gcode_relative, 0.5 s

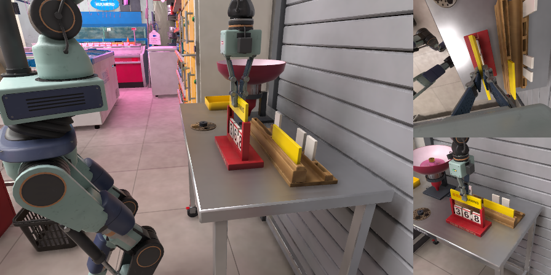R 427 -234 909, 0 0 -100, 91 -41 0, 7. Base. Camera -26 -778 1076, 50 78 -37, 84 -54 -1

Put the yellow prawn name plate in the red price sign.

G91 G1 X-0.6 Y0.4 Z-25.6 A0.0 B0.0 C0.0 S0.2
